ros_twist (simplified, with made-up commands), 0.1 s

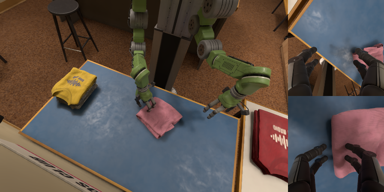R 463 41 846, 8 23 -97, 30 92 25, 47, tips 18 -32 147, 18 32 147, -18 32 147, -18 -31 147. L 405 392 990, 5 -5 -100, 71 -70 7, 100, tips 18 58 147, 18 -58 147, -18 -58 147, -18 58 147. Base. Camera 861 155 1615, -50 -17 -85, -41 91 6

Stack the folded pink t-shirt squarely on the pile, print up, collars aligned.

right_twist: {linear: {x: 0.001, y: 0.000, z: -0.008}, angular: {x: 0.00, y: 0.00, z: 0.00}}
right_gripper: {position: 0.047}
right_thumb: {thumb_x: 0.000, thumb_y: 0.000, thumb_z: 0.000}
right_index: {index_x: 0.000, index_y: 0.000, index_z: 0.000}
right_middle: {middle_x: 0.000, middle_y: 0.000, middle_z: 0.000}
right_ring: {ring_x: 0.000, ring_y: 0.000, ring_z: 0.000}
left_twist: {linear: {x: 0.000, y: 0.000, z: 0.000}, angular: {x: 0.00, y: 0.00, z: 0.00}}
left_gripper: {position: 0.100}
left_thumb: {thumb_x: 0.000, thumb_y: 0.000, thumb_z: 0.000}
left_index: {index_x: 0.000, index_y: 0.000, index_z: 0.000}
left_middle: {middle_x: 0.000, middle_y: 0.000, middle_z: 0.000}
left_ring: {ring_x: 0.000, ring_y: 0.000, ring_z: 0.000}
cmd_vel: {linear: {x: 0.000, y: 0.000}, angular: {z: 0.00}}
